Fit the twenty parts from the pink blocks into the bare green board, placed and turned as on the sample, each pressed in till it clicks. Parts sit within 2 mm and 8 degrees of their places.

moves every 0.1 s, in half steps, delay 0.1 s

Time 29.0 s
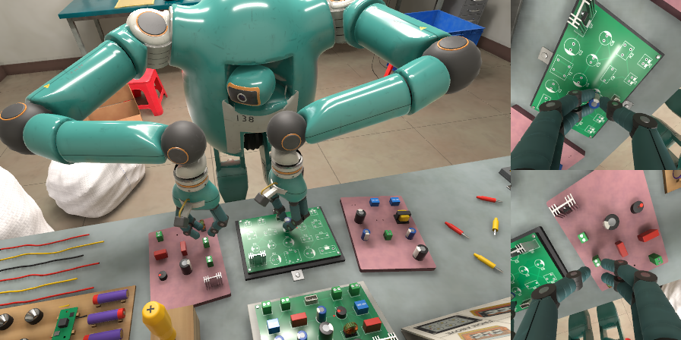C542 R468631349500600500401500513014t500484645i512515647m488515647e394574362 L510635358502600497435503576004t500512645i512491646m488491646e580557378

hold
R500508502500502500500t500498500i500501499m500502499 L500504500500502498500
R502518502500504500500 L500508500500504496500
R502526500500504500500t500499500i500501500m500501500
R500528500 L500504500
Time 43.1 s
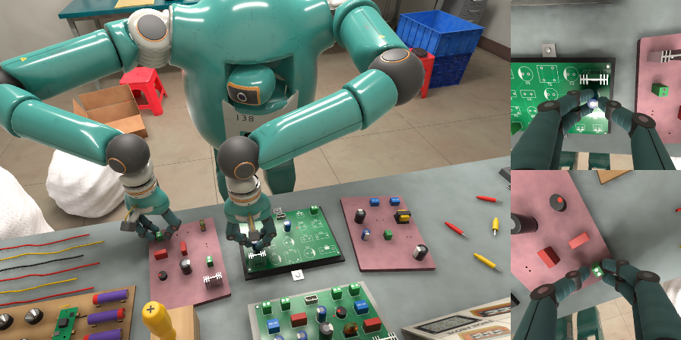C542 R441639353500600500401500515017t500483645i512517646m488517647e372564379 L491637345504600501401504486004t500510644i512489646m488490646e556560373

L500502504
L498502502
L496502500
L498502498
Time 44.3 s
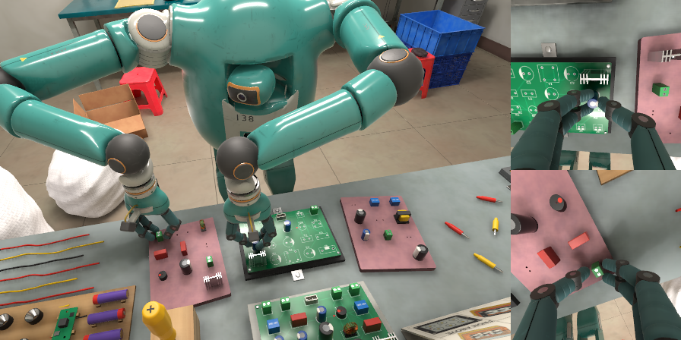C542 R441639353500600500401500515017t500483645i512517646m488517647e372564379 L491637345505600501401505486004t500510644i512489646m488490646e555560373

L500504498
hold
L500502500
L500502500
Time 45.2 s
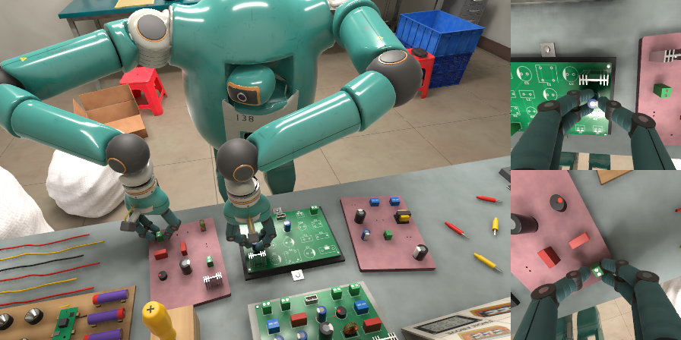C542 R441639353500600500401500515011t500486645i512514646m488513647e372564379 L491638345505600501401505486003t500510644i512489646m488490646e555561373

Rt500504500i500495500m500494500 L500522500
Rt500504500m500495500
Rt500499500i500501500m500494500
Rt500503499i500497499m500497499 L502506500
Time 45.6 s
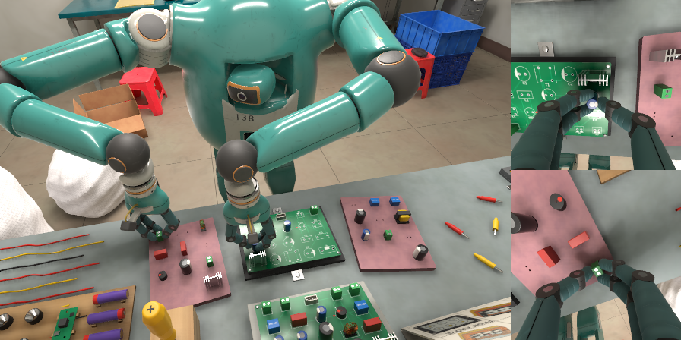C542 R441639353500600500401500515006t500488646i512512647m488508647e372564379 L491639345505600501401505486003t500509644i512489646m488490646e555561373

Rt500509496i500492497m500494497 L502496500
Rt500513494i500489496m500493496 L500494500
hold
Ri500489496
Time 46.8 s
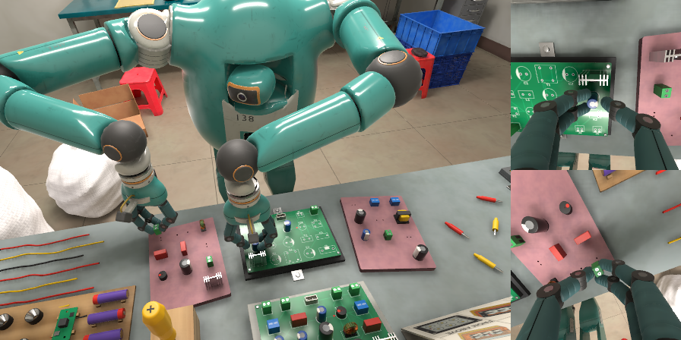C542 R442631353500600500402500519002t500490645i512512647m488505646e372560379 L491638345505600501401505486017t500518645i512483646m488483647e555561373

R532488505502530500500e520502476 L500490500i500499500m500499500
R542494505500538500500e527512470 L502480500
R550500508500546500500e533522467 L514472505i500501500m500501500
R555500509502552502500 L527468512
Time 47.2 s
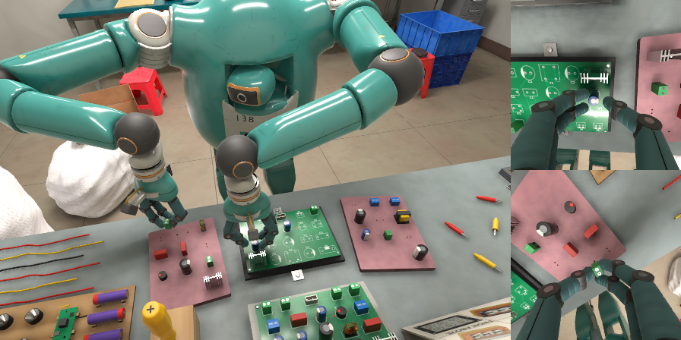C542 R451630355500600501411500545002t500490645i512512647m488505646e378563373 L492634345505600502401505486019t500519646i512482646m488482646e557558373

R557500509502556502500 L552478522500502502500
R557502511502556502500t500512495i500487494 L578490532502504502500
R557502509500556502500t500513494i500485494m500493497 L597496540502506502500
R557500509500556502500t500515493i500484493m500492497 L609498547500506502500e612482535
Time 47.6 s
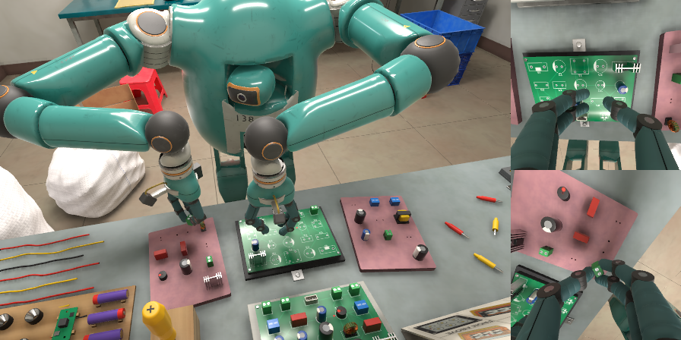C542 R463630357500600503438498578001t500490645i512512647m488505646e388569365 L508631352504600501401504489019t500519646i512483647m488483646e575555376

R557500511502556502500 L612500549500506502500e613482547
R557500511502556502500 L612502549502506502500e608486557
R557502509500556502500i500483493 L613500547502506502500
R557502509500556502500 L612502549502506502500
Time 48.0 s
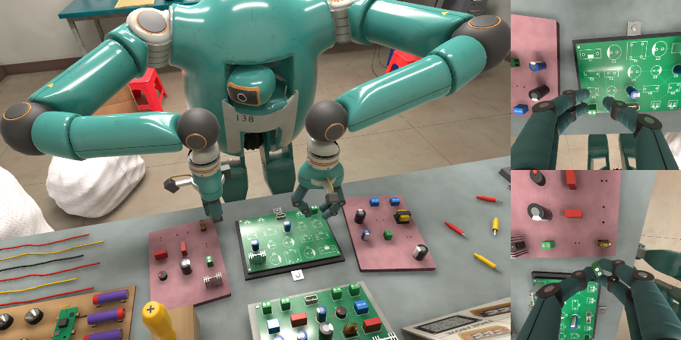C542 R476630359500600505476496597000t500491645i512512647m488505646e401574359 L533631362502600500400502494019t500519646i512483647m488483646e600551389

R555500509502554502500 L613500547500506502500
R552500508502550502500 L611500547500506502500
R544502508500544502500 L601500544
R534506507500534502500 L583500537502504500500e550480578
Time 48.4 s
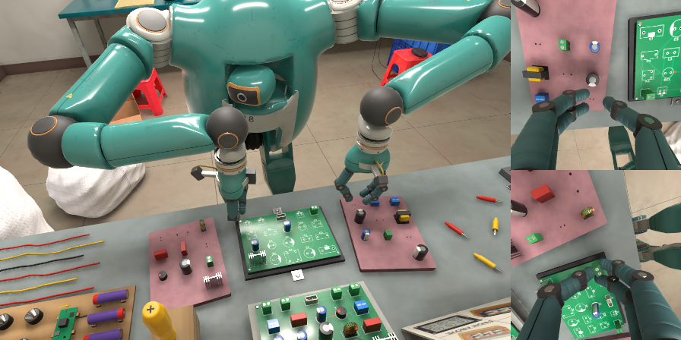C542 R487630361500600506514494599000t500491645i512512647m488505646e412578355 L557631373500600500400500498019t500519646i512483647m488483646e619548409

R522516504500522502500 L558502525e532482555
R514524501500514500500 L535502513500502500500
R506526500 L518508505
R500520500500502500500 L506512500
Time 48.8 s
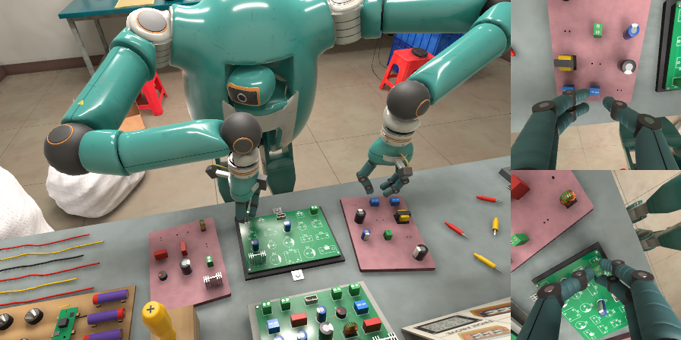C542 R491634362500600506526494596000t500491645i512512647m488505646e415581355 L567632376500600500400500500019t500519646i512483647m488483646e623546418

L500510500
hold
R500500500
hold
L500502500t500503500i500496500m500496500
R500502498500498500500 L500508500
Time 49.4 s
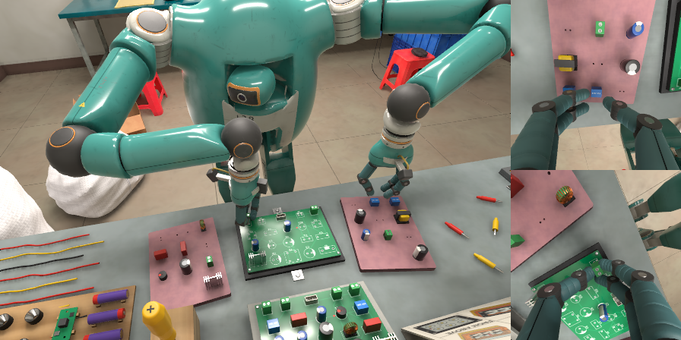C542 R491635362500600506526494596000t500491645i512512647m488505646e415582355 L567633376500600500400500500019t500519646i512483647m488483646e623547418

R502504496502496500500 L498518500
R502506496 L498524498
Ri500483492m500494497 L500526498
R500504500 L500524500
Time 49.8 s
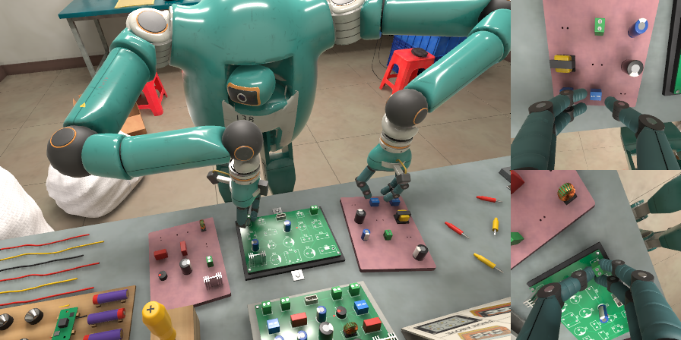C542 R491636361500600507524493597000t500491645i512512647m488505646e416582355 L566637376500600500400500499025t500522646i512479647m488479646e623550416

R500504500 L500520500
R500506500 L500514500
L500508500
hold
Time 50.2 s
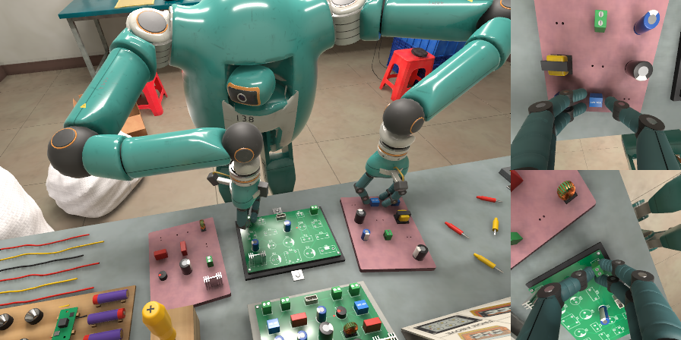C542 R491637361500600507525493597000t500491645i512512647m488505646e415583355 L566641376500600500400500499026t500522646i512479647m488479646e623552415

hold
hold
R500506500 Lt500494500i500505500m500505500
R498512500
R498514500 Lt500494500i500505500
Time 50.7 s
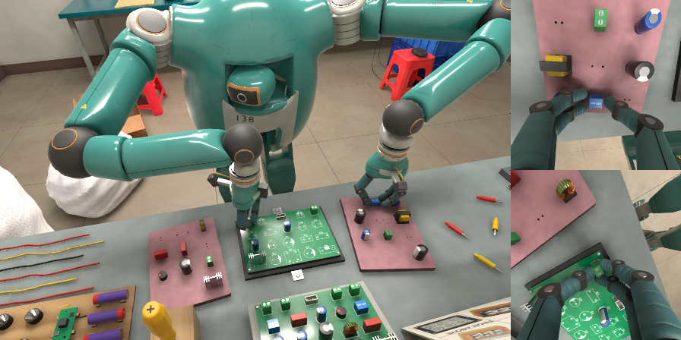C542 R491638361500600507525493597000t500491644i512511646m488505645e415583356 L566641376500600500400500499018t500518646i512482647m488482646e623552415

R498518500 Lt500494500i500505500m500505500
R500518502 Lt500499499i500505500m500501500
R500514500t500513494i500482492m500495499 Lt500495498i500503499m500502499
R500502500t500514493i500486495m500491495 Lt500489495i500507497m500507497
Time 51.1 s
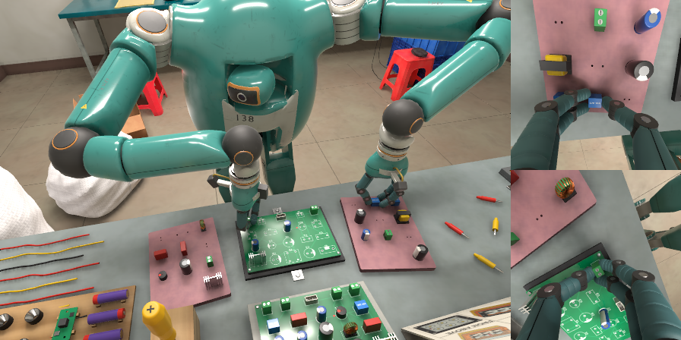C542 R491638361500600507525493597000t500491644i512512646m488504645e415583356 L566641376500600500400500499015t500516646i512485647m488483647e623552415

R500492500 Lt500483493i500511495m500511496
R500492500 Lt500487495i500508497m500509497
Li500508497
hold
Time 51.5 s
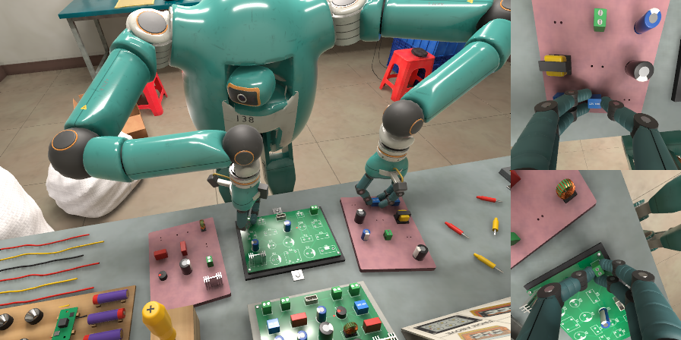C542 R491638361500600507524493597000t500491644i512512647m488504645e415583355 L566641376500600500400500500012t500514645i512486646m488484646e623552415

hold
R500498500t500511495i500489496m500493497 L502490500
R500500500t500504498i500496498m500498499 L500478500
Rt500499500i500501500m500501500 L488466497
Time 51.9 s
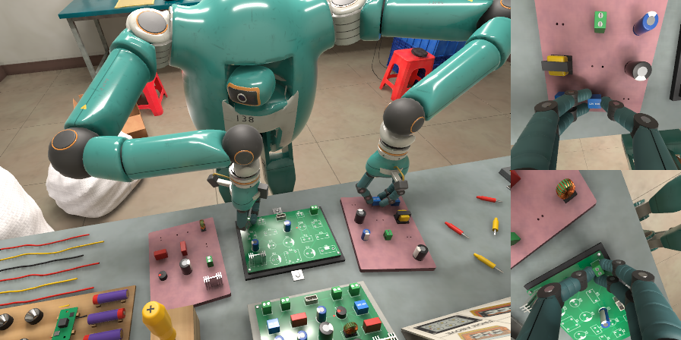C542 R491638361500600507524493597001t500491645i512513647m488504645e415583356 L566639376500600500400500499010t500513645i512489645m488483647e623550416

R500502500t500498500i500502500m500502500 L470460494i500503499m500512496
Rt500497500i500503500m500503500 L445460483500496498500t500490496
R498500502t500496500i500504500m500504500 L422466476500494498500e455492432
R498490500t500495501i500504500m500510501 L402478470502494500500e437498415
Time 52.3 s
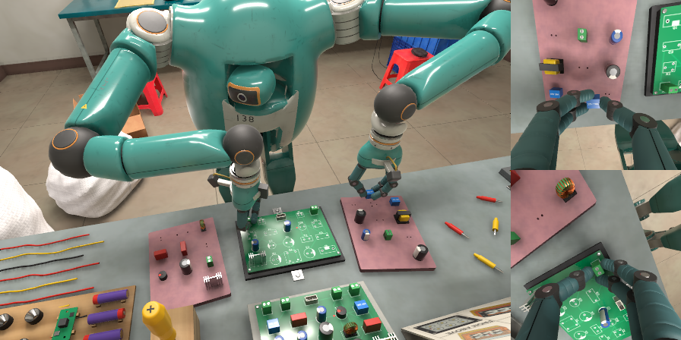C542 R491638361500600507525493597008t500487645i512516647m488507645e415583356 L555630373501600500400501497009t500512645i512490645m488483647e617548407

R496478500i500501500m500512501 L390488465500492500500e423506409
R481466492500494500500m500508501 L386496465500492498500e413514411
R459456481498486500500t500498500m500503500 L384496465500492498500e404512418
R428456470498476498500 L384500467500492500500e400514428
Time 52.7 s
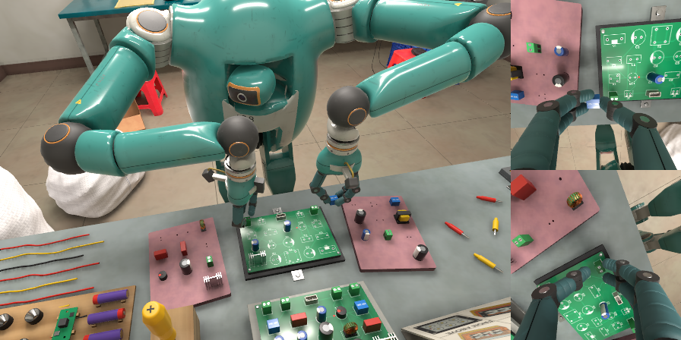C542 R486631359499600506519494598017t500483646i512517647m488517646e411578355 L530629365502600501400502491009t500512645i512490645m488483647e598550388

R401458460496466498500m500499500 L384500465498492500500e397512439
R387470455496462498500 L384500465498492500500e392512449
R387482455496462498500 L388502467498492500500t500490495m500514494e393512459
R389496455496462500500 L400510470500494500500t500491496i500501500m500513495
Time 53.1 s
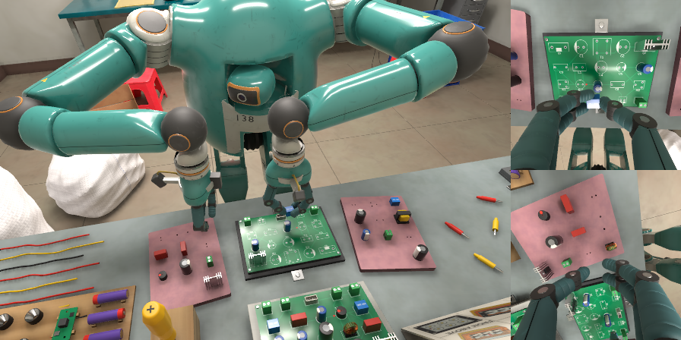C542 R463624349500600503492497600017t500482645i512517647m488517646e389568364 L505629358502600501401503485009t500512645i512490645m488483647e574553376

R393504455496464500500 L414516473500494500500t500489495i500502499m500515494
R417516465498472500500 L439526481498496500500t500487494i500504499m500516494
R446528478498480500500 L465532489498498500500t500486493i500505498m500517493
R475528490498490502500 L486530495t500488495i500503499m500515494
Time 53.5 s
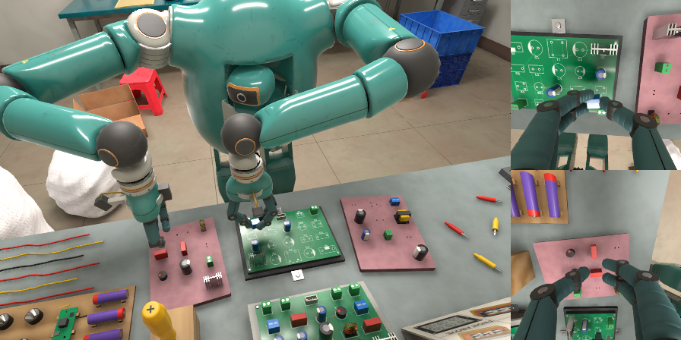C542 R445628341500600501471500596017t500482645i512517647m488516646e377564374 L490634354503600501402503482009t500512645i512490645m488483646e559558373

R494520498 L496522498t500491496i500501500m500513495
R500512500 L500512500
R500504500500500500500 Li500501500
hold
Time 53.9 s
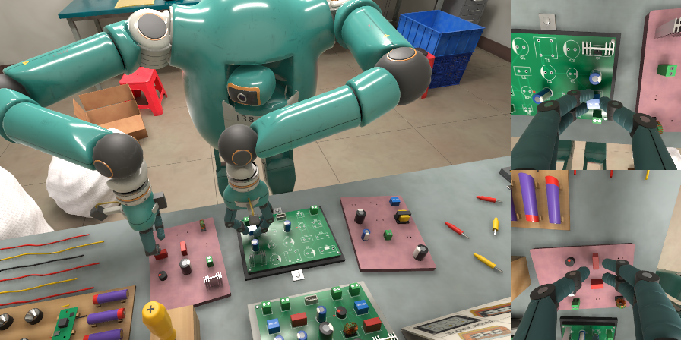C542 R444631341500600500470500595017t500482645i512517647m488516646e377565375 L490637354503600501402503482009t500512645i512489645m488483647e558559373

hold
hold
hold
R502500500
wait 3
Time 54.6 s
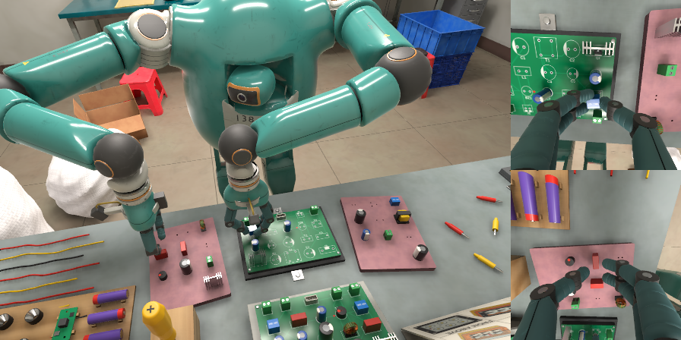C542 R444631341500600500470500595017t500482645i512517647m488516646e377565374 L490637354503600501402503482009t500512645i512489645m488483647e558559373

R500510500t500499500m500501500 L498504498502510502500
R500520500 L496508496504518504500
R500526500 L496508498
R498528500 L498504500500504500500m500514494
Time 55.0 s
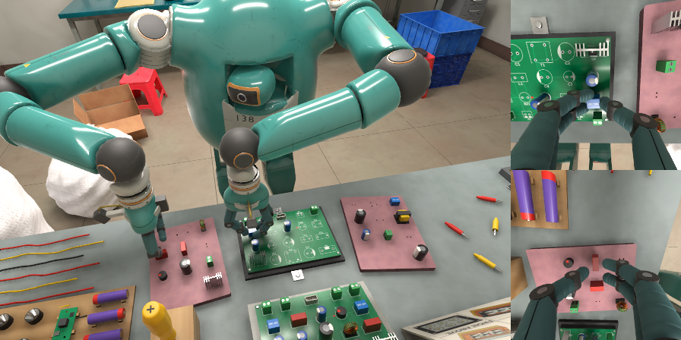C542 R444634341500600500470500595019t500482645i512517647m488517646e377567374 L489638353501600502401501489009t500512645i512489645m488483647e558561373

R498526500 L500504500
R500522500e502502498 L500504500
R500514500e502500498 L500506500
R500506500
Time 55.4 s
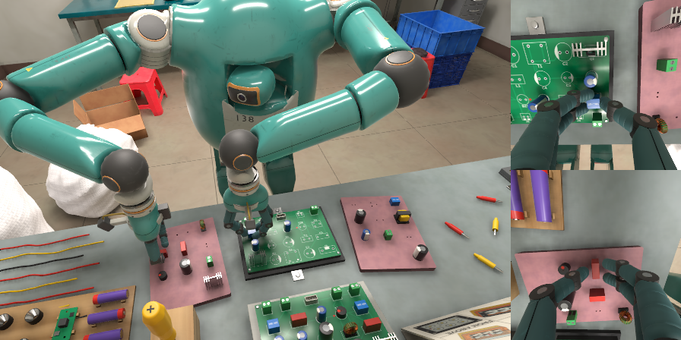C542 R444639341500600500470500595019t500481645i512517647m488517646e377568374 L489639353501600502400502490009t500512645i512489645m488483646e558561373

R500504502 L500502500
hold
R500500500
hold
Rt500504500i500495499m500496500
Rt500505500i500494499 L500506500
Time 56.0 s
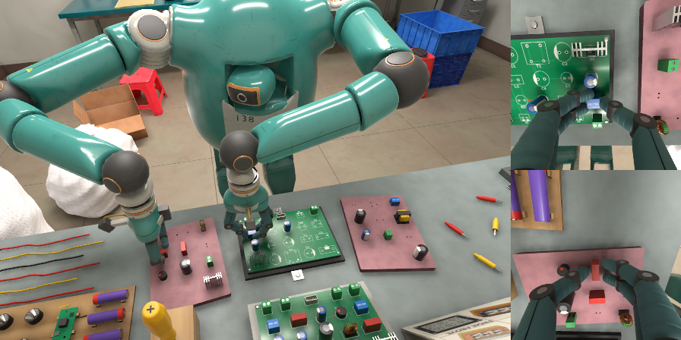C542 R444640341500600500470500595017t500482645i512516647m488517646e377569374 L489640353501600502400502490009t500512645i512489645m488483646e558561373

Rt500505500i500494500m500496500 L500512500
Rt500505500i500495500m500496500 L500514500m500515494
Rt500505500i500495500m500496500 L500518500t500489495i500502499m500516493
Rt500501500i500499500m500499500 L502518500t500488495i500503499m500518493
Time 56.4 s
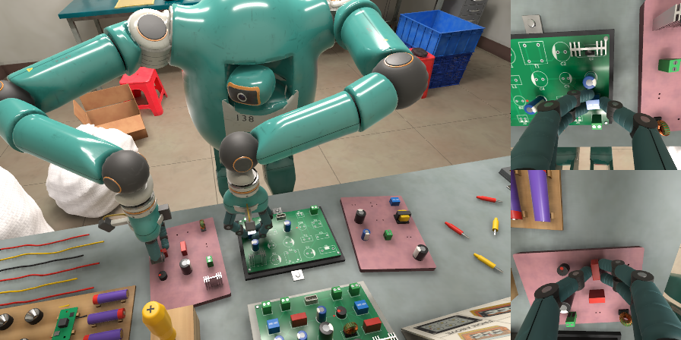C542 R444639341500600500470500595008t500487646i512511647m488513647e377568374 L489640353501600502400501490008t500511644i512490645m488483645e558562373

Rt500507497i500495498m500496498 Lt500488495i500504499m500519493
Rt500513493i500490495m500491496 L502504500
Rt500517491i500487494m500488495 L502492500
L502490500
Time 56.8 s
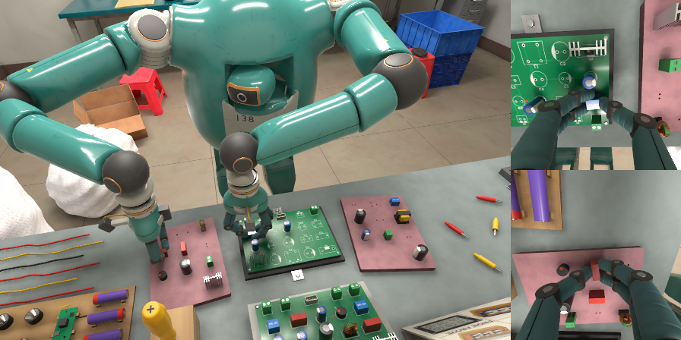C542 R444640341500600500470500595006t500488645i512510646m488512646e377569374 L489640353501600502400502490008t500512644i512491645m488483645e558562373

Ri500487494m500488495 Lt500489496i500501499m500517494
Lt500487495i500501499m500517493
Lt500486494i500502499m500518493
R500498500 Lt500489495i500501499m500514494
R500490500 L500498500t500497499i500501500m500505499
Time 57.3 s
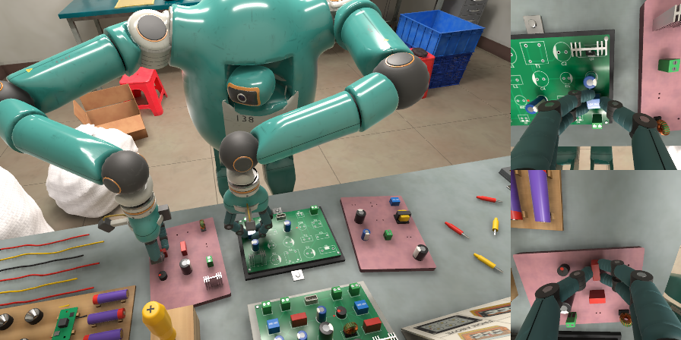C542 R444639341500600500470500595006t500488645i512510646m488512646e377568374 L489640353501600502400502490009t500513645i512491645m488483646e558562373

R502478500 L500502500t500501500i500499500m500499500
R502466500 Lt500502500i500498500m500498500
R500460500 Lt500503500i500496500m500497500
R500460500 Lt500504499i500495500m500496499
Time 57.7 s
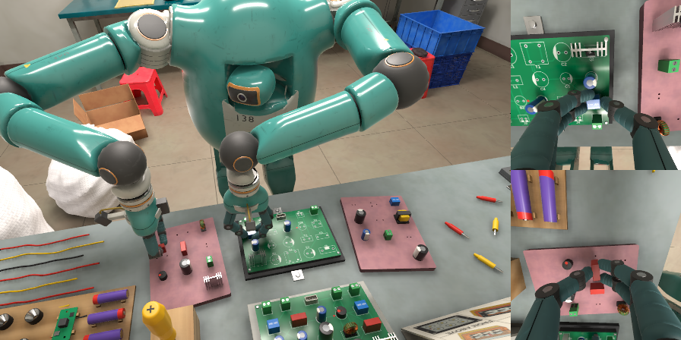C542 R444632341500600500470500595006t500488645i512510646m488512646e377565374 L489640353501600502400501490013t500515645i512489645m488481646e558562373

R500464500 L500500500t500506500i500490501m500495500
R504476500 L500490500t500505500i500489501m500498500
R508486501 L502478502i500492501m500501500
R524494502500502500500 L512468503t500502500i500498500m500502500
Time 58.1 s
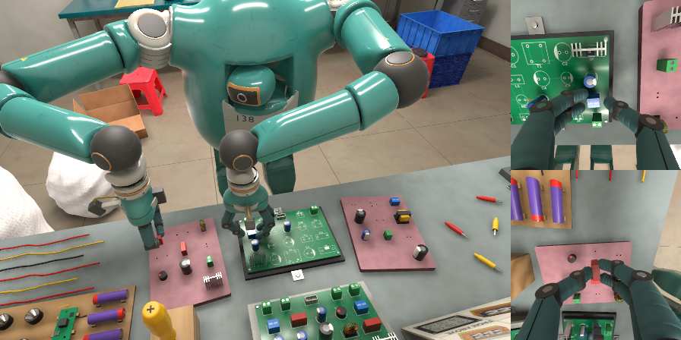C542 R445627341500600500470500595006t500488645i512510646m488512646e377563374 L489638353501600502401502490026t500521645i512479646m488478646e558560373

R544500506 L526464506i500501500
R569502510502502500500 L549470514
R589500511 L573480520500502500500
R603500512502504500500 L596490526500504500500
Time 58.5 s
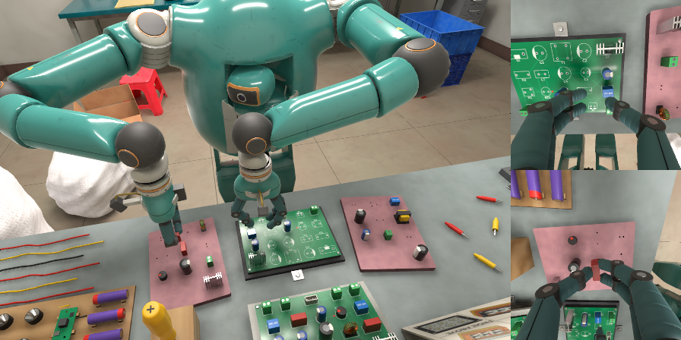C542 R459627343500600501471499596006t500488645i512510646m488512646e387568366 L500631356501600501400501491026t500522645i512479646m488479646e570556375

R611500513e591522447 L612498529502504500500
R613502513500504500500 L618500532502504500500
R613500513500504500500 L620500532500504500500
R613502515500504498500 L620500534500504500500e603482567
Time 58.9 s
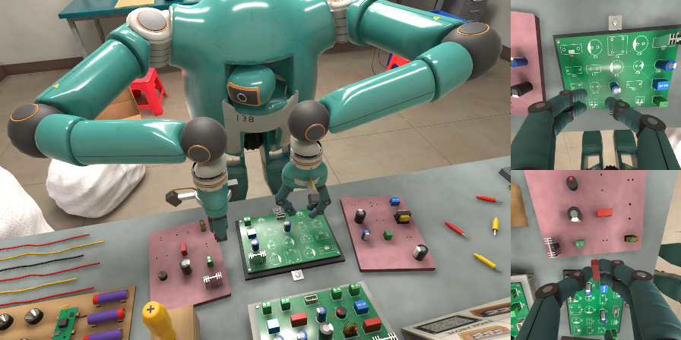C542 R484626346500600502474498597006t500488645i512510646m488512646e409573355 L526631362501600501400501494026t500522645i512479646m488479646e594553385

R613500515500504498500 L618500534500504500500e596478574
R613500515 L618500532500504500500e590482584
R613502513500502500500 L620502532e585484591
R611500513500504500500 L618498530500504500500e574480598
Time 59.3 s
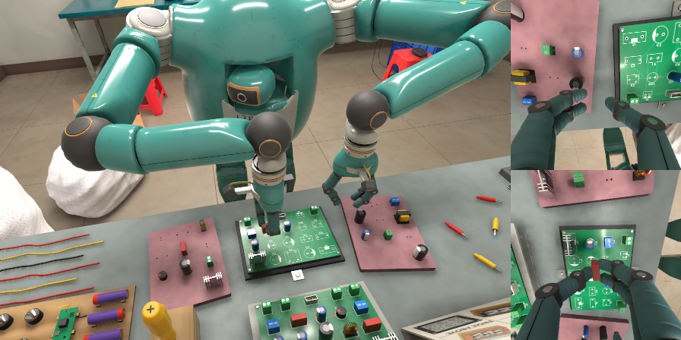C542 R509626350500600502477498597006t500488645i512510646m488512646e434575351 L552631369500600500400500497026t500522645i512479646m488479646e614548403

R607502515 L614502531e564484600
R593502512500504498500 L600498526500502500500e547480590
R573516510 L580502525502502500500
R550520504 L555500515500502500500
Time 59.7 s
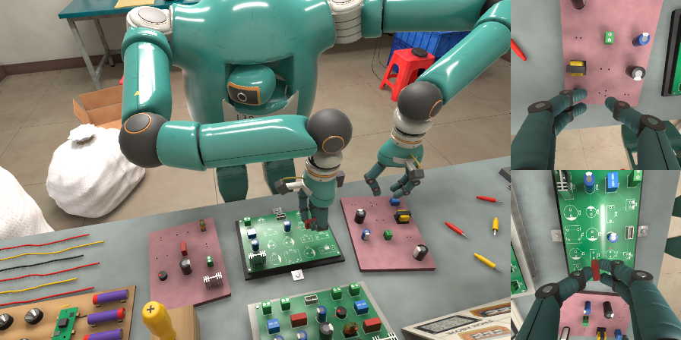C542 R530628353500600504479496598006t500488645i512510646m488512646e454575353 L574631375500600500400500499026t500522645i512479646m488479646e625545423

R530530504 L533504509
R512528501 L516508503
R502522500 L504512500
R500512500
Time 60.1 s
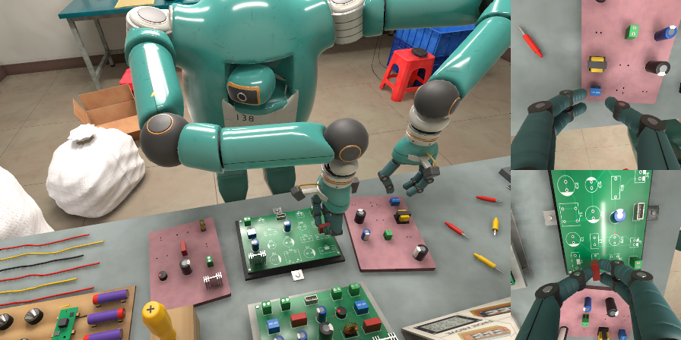C542 R534634354500600504479496598006t500488645i512510646m488512646e458577355 L579633377500600500400500499026t500522645i512479646m488479646e627545427

hold
hold
hold
R498506500502508498500 L500510500500502500500
R498510500506514498500 L502520500
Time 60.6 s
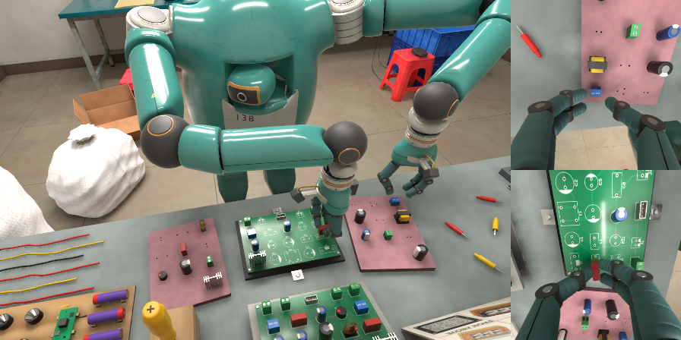C542 R534634354501600504480496598006t500488645i512510646m488512646e458578355 L579633376500600500400500500026t500522645i512479646m488479646e627546426

R500510500504510498500 L502526500
R500508502 L500528500
R500508502 L500524500
R500506500 L500520500
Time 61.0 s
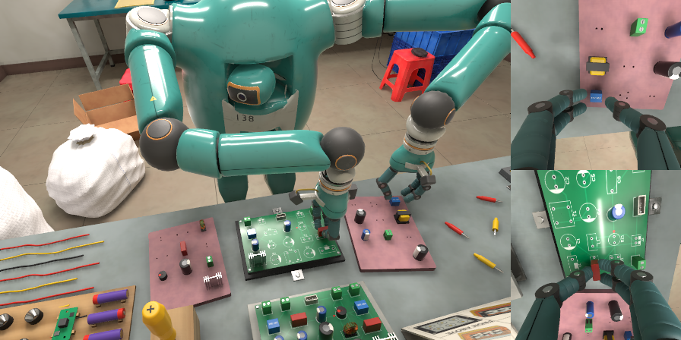C542 R534636354502600506486494599006t500488645i512510646m488512646e457579355 L579639377500600500400500500026t500522645i512479646m488479646e627548425

R500506500 L500514500
L500508500
hold
hold
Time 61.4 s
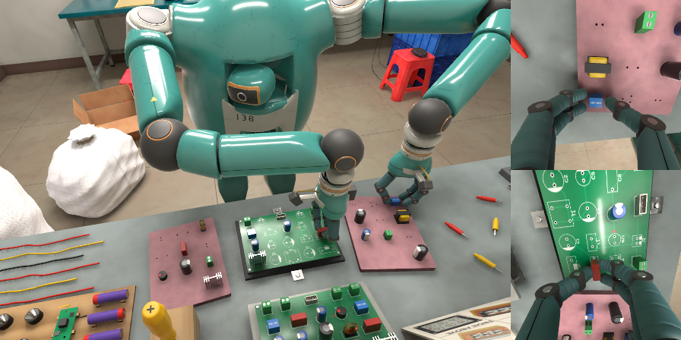C542 R534637354502600506486494599005t500489645i512510646m488512646e457580355 L579641377500600500400500500026t500522645i512479646m488479646e627550424

hold
R498502498
R496500498502502498500
hold
R500502498
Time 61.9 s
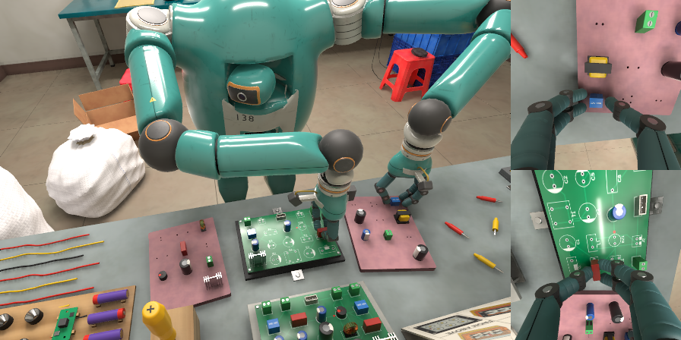C542 R533637354503600507487493599006t500489645i512510646m488512646e456580355 L579641377500600500400500500026t500522645i512479646m488479646e627550424

hold
R504498502t500515493i500486494m500487494
R502498502
R500500502
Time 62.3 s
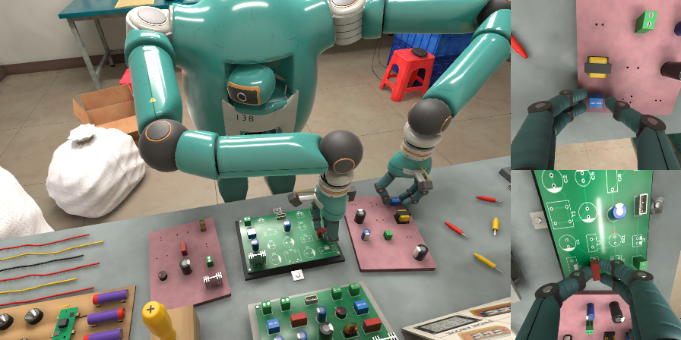C542 R534637354503600507487494599005t500488645i512510646m488512646e457580355 L579641376500600500400500500026t500522645i512479646m488479646e627549424

hold
R498500502
R498500500
hold
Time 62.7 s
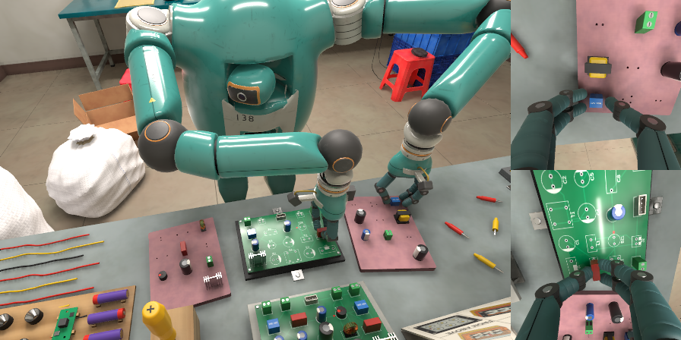C542 R533637354503600507487494599005t500488645i512510646m488512646e456580355 L579641376500600500400500500026t500522645i512479646m488479646e627549424

hold
R502502500
R502504500
hold
